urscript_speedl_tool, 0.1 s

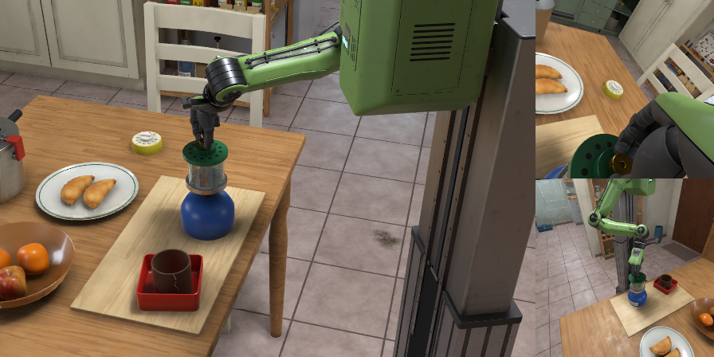R -126 840 1380, 0 100 1, -38 -1 92, 19, tips 15 29 124, 23 64 125, 6 64 124, -10 40 65. Base. Camera 1086, 1 56 83, 100 -1 0

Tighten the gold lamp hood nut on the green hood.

speedl(in_tool([0.000, 0.000, 0.000, 0.00, 0.00, 0.00]), a=5)
rq_move(252)
set_thumb([0.004, 0.048, -0.045])
set_index([-0.012, -0.033, -0.025])
set_middle([0.000, -0.032, -0.019])
set_ring([0.000, 0.000, 0.000])
set_base([0.000, 0.000, 0.00])
